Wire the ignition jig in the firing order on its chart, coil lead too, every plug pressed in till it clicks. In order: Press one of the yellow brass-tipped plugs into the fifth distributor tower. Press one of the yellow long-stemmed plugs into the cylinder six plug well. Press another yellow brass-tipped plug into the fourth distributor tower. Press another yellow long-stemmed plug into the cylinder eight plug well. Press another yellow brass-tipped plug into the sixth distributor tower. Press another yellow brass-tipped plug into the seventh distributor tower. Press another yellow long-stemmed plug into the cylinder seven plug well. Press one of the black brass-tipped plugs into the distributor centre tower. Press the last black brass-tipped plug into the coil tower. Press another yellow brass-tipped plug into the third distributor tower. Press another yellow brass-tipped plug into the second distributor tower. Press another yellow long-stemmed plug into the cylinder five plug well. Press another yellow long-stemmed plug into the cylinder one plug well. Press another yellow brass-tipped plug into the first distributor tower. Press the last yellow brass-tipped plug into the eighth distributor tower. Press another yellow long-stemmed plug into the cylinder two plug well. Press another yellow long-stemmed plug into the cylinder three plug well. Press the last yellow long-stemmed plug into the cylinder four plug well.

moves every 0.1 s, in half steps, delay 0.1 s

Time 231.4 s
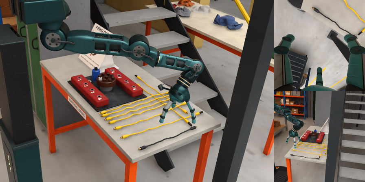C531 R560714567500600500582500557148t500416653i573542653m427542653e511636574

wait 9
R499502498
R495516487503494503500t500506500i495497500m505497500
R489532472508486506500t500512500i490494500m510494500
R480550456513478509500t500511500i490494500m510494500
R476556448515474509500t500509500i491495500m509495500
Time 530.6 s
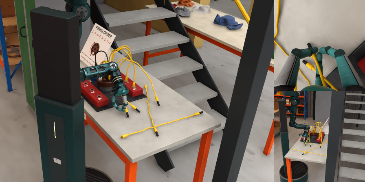C531 R494766654516596477447528580011t500484651i511506651m489507651e418709649

Rt500497500
hold
hold
R504500501500502500500
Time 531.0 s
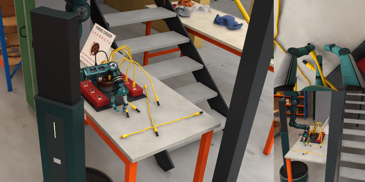C531 R494766654516596477447528580031t500476652i521512653m479512653e418709649

R509500502498504499500
R513498503495508497500
R517498502495510497500
R517498502495508497500
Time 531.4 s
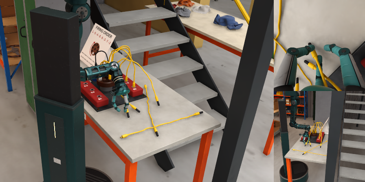C531 R496766654516595475451530582031t500476652i521512653m479512653e420709650

R515498502496508499500
R511498501496506499500
R509500502498504499500
R504500501498502499500
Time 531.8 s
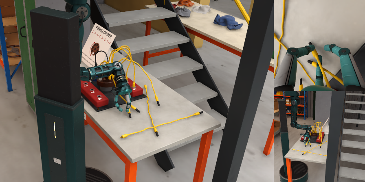C531 R499765654515594471455533583031t500476652i521512653m479512653e425710653

R502500499
hold
hold
R513498501t500498500i501501500m499501500
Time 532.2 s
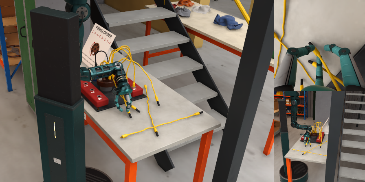C531 R499765654516594470456534583031t500476652i521512653m479512653e426710653

R523498502
R525504500
R517508495
R507508496
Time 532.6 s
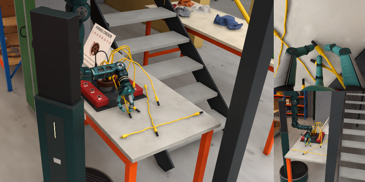C531 R503766654516594470456534583034t500474652i522513653m478513653e428711655

hold
hold
hold
Rt500505500i494497500m505497500
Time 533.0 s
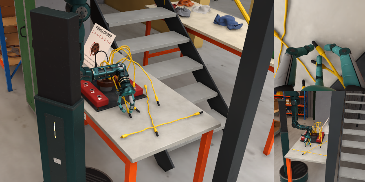C531 R504767654516594470456534583034t500474652i522513653m478513653e429711655

Rt500511500i490494500m510494500
Rt500512500i493496500
Rt500505498i493496497m507496497
Rt500509495i486492492m513492492
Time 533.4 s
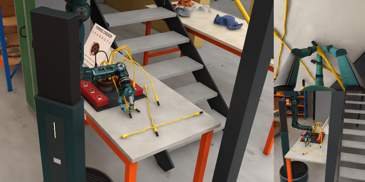C531 R504767654516594470456534583017t500484653i515509653m485508653e429711655

Rt500514492i479488487m520489487
Rt500514493i479488487m520488487
Ri479488487
hold
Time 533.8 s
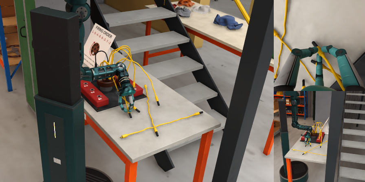C531 R504766654516594470456534583012t500487650i513508652m487507651e429711655

hold
R501478504498496501500t500518489i471484478m528484479
R500452508494492500500t500520487i469482475m531483476
R496426518489486499500t500518489i468482475
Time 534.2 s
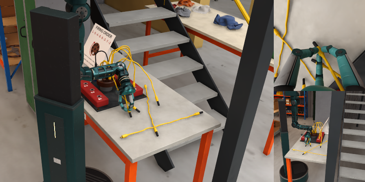C531 R504764654516594470455534582010t500489649i513507652m487507651e429711655

R494412524489482499500i468482474m531483475
R492404533491478498500i468482474m531483475
R492406539493478498500i468482474m531483475
R489410546493478498500i468482474m531483475
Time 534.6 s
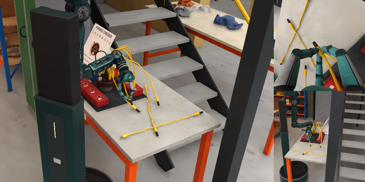C531 R503745660522591466445541573010t500490649i513507652m488507651e428710654

R488412551495478497500t500517490i467482474m531483475
R488414555496478499500i467483474m532483475
R486416557498476499500i467483474m532484475
R485418560497476497500i467483474m532484475
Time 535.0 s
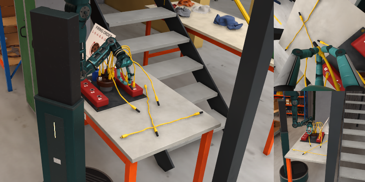C531 R500727670529590467435544562010t500489649i513507652m488507651e431711655

R483420562497476495500i467483474m532484475
R484422564497476495500i467483473m532484475
R482424567498476494500i467483473m532484475
R478424566498476494500i467483473m532484475
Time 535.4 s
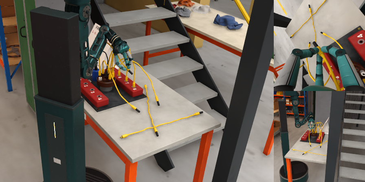C531 R497710683538588471427548548010t500489649i513507652m488507651e437711663

R474426565499476496500i467483473m532484475
R468428566499478496500t500516490i466483473m532484475
R463430565499478496500i466484473m532485475
R458434567499476498500i466484473m533485475
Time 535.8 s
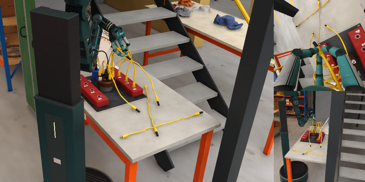C531 R491695697546586477422551535010t500489649i513507652m488507651e440708677

R455438566500474500500t500516491i466484473m533485475
R451442567501472502500i466484473m533485475
R450448569501470502500i466484473m533485475
R449456573501466502500i466484473m533485475
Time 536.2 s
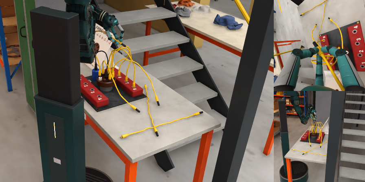C531 R482682711550586486416551520010t500489649i513507652m488507651e437703694

R452466579501462504500i466484473m533485475
R462482584498462507500i466484473m533485475
R473496588494462508500i466484472m533485474
R486516588492464510500i465484472m533485474
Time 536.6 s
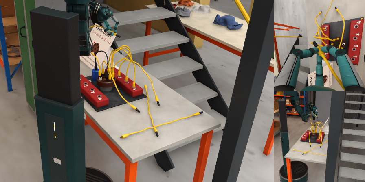C531 R473676728549587498413549496010t500489649i513507652m488507651e431697705

R494532588491464515500i465484472m533485474
R503550582487468520500i465484472m534486474
R507562575485472522500t500515491i465484472m534486474
R511572565484476527500i465484472m534486474
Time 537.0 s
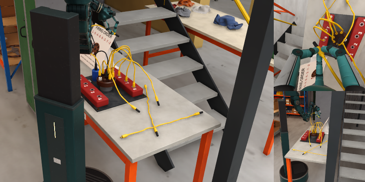C531 R471684746539592500412537471010t500489649i513507652m488507651e433695708

R511578557483478529500i465484472m534486474
R510582547483480529500i465484472m534486474
R511584541483482529500i465484471m534486473
R509584535483484531500t500515492i465484471m534486473
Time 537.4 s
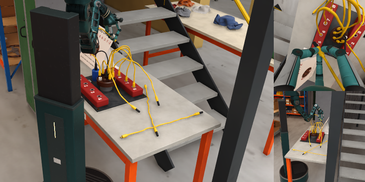C531 R472700757521597492412515454010t500489649i513507652m488507651e439694709

R507584533483484531500i464484471m534486473
R504584532483482531500i465485472m534486474
R502582532483482531500i465485472m534486474
R500582531486482533500i465485471m534486473
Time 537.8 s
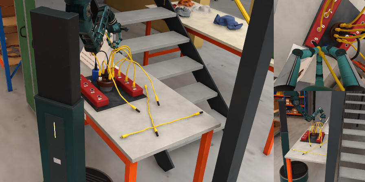C531 R473717764502598480418490443010t500489650i513507651m488507651e445692710

R499582527488482532500i465485471m534486473
R497582521490482532500t500514492i465485471m534486473
R498578517492484531500i465485472m534486473
R499568511493488529500i465485472m534486473
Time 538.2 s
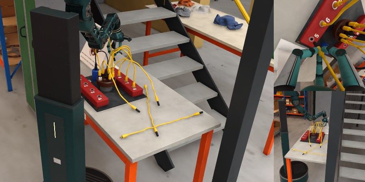C531 R471733769483593469432466435010t500489650i513507651m488507651e450688714

R502556506496492524500i465485472m534486473
R502540501498494517500i465485472m535486473
R501526498501496510500i465485472m535486473
R499514498502498506500i465486472m534486473
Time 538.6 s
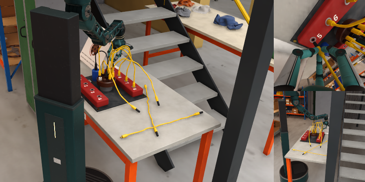C531 R471743771472589464442454433010t500489650i513507651m488507651e455683717

R499508498i465486472m534487473
Ri465486472m535487473
Rt500513493i465486472m535487474
Ri465486472m534487474
Ri465486472m534487474
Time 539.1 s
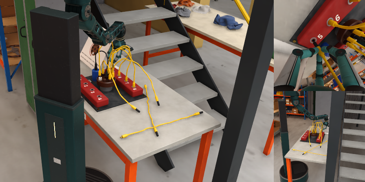C531 R471744770470588464443453432010t500489650i513507651m488507651e456683717

R500502500i465486472m535487474
R501510502495502505500i465486472m535487474
R502518501492502510500i465486472m535487474
R502518501492502510500i465486472m535487474
R502516499i465486472m535487474
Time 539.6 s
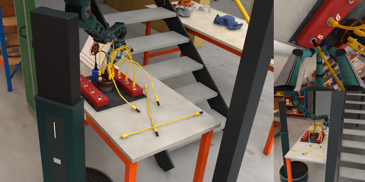C531 R471746770467586462445449434010t500489650i513507651m488507651e457680720

R500512500499500502500i464486472m535487474
R500512500i464486472m535487474
R498510501i464486471m535487473
R500508500t500512493i464486471m535488473
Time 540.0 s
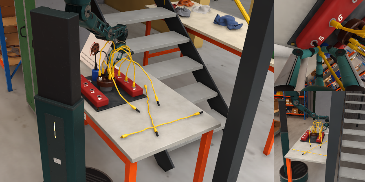C531 R471749770464584460446446435010t500489650i513507651m488507651e459675722

R500506500i464486472m535488474
Ri464486472m535488474
Ri464486472m535488474
Ri464486471m535488473
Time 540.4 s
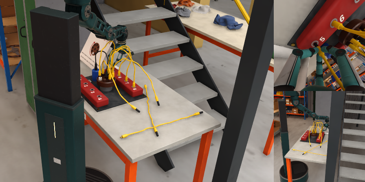C531 R471751771464584460446446435010t500489650i513507651m488507651e459675723

Ri464486471m535488473
R500504500t500512494i464486472m535488474
R500508500i464486471m535488474
R500510500i464486471m535488474
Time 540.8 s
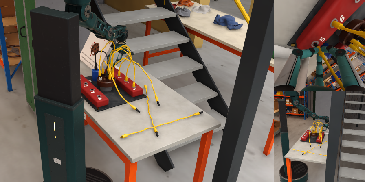C531 R471751770464584460446446435010t500489650i513507651m488507651e459675723

R500514500i464486471m535488474
R500518500i464486471m535488474
R500520500t500511494i464486471m535488474
R500518500i464487471m535488474
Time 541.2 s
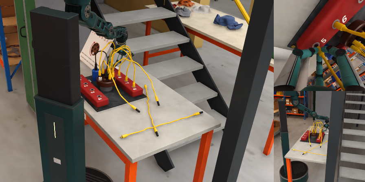C531 R471753770464584460446446435010t500489650i513507651m488507651e460672725

R499518498i464487471m535488474e510454524
R499518498i464487471m535488474e508460521
Ri464487471m535489474e504484507
Rt500510495i464487472m535489474
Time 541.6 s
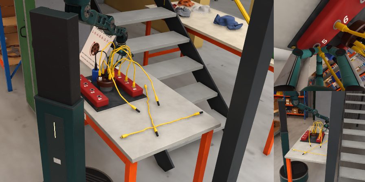C531 R471754770464584460446446435010t500489650i512507651m488507651e462664729

Ri464487472m535489474
Ri464487471m535489474
Ri464487471m535489474
R499510498i464487471m535489474
R499512498i464487471m535489474
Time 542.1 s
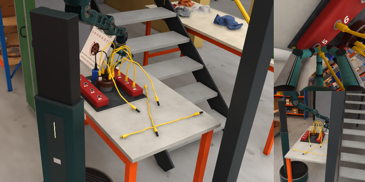C531 R471755771464584460446446435010t500489650i512507651m488507651e462663729

Ri464487471m535489474
R499516498i464487471m535489474e499510496
R499518498i464487471m535489474e499512498
R499520498t500509495i464487471m535489474e499514498
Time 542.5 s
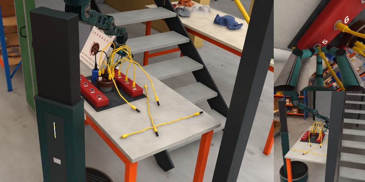C531 R471755770464584460446447435010t500489650i512507651m488507651e462664729

R499518498i463487471m535489474e499514498
R499518498i463487471m535489474e499514496
R499518498t500509496i463487471m535489474e499514496
R499520498i463488471m535489474e499514496
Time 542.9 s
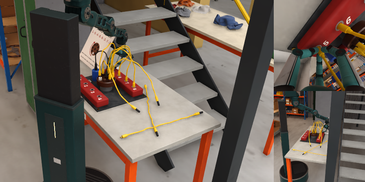C531 R471757770464584460446446435010t500489649i512507651m488507651e462665729

R499522498t500519487i469482476m530483476e499514496
Re499512496
hold
hold
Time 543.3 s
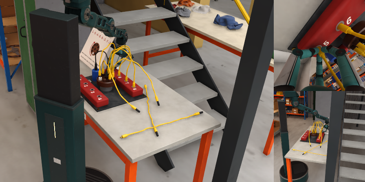C531 R471757771464584460446447435009t500490648i513507651m487507651e462666730

R502504506
hold
hold
hold
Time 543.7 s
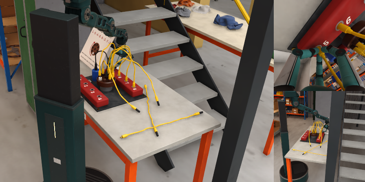C531 R471757771464584459446446436009t500490648i513507651m488507651e462666730

hold
R501502502500500500500
hold
hold
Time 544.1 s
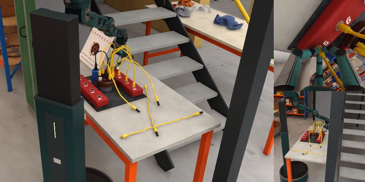C531 R471757771464584459446446435009t500490648i513507651m488507651e462665730

hold
R501504502t500512494i478487486m521488487
R500514500t500503499i494497498m505497498
R499520498502502499500t500499500i501500500m499500500e498512494
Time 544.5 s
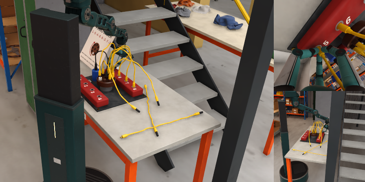C531 R471757771464584459446446436010t500490649i513507651m487507651e462664730

R499520496
Rt500496500i501501499m499500499
Rt500495501i501501499m499501499
Rt500493502
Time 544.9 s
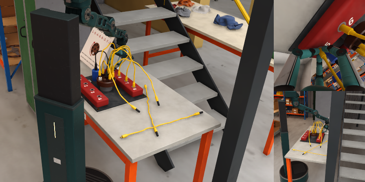C531 R471758771464584461446446435012t500492646i515509652m485509651e462666730

Rt500492504
Rt500491504
R499504498t500491505
R499502498t500490505
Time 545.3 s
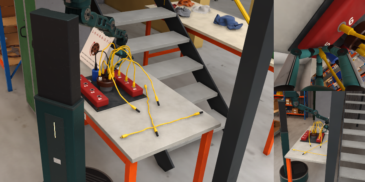C531 R471758771464585461446447435014t500491646i516509651m484509651e462666730

Rt500489506
R499498498t500489506
R502490501t500489506
R506478509t500489505
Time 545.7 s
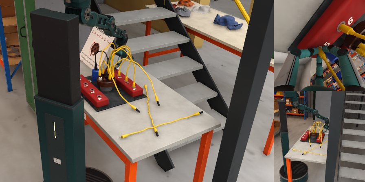C531 R471758770464584461446446435015t500488647i516509651m484509651e462663731

R512466515
R515452519t500498500
R517444518t500506498i501501500
R512458513t500504499i502501501m498501501
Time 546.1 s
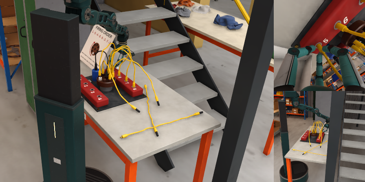C531 R473751773464584460446446436022t500478652i516509651m484509651e464658733

R503480505t500500501
R500496500498500501500i502501501m498501501
Rt500497501m498501501
R499502498
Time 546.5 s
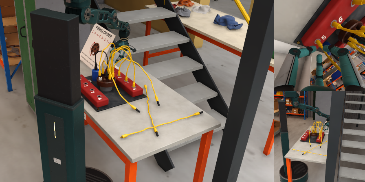C531 R475746775464584460446446436023t500481652i518510652m483510652e464655733

hold
R508500498499500498500
R526498495499504496500t500499500
R549496489498512492500
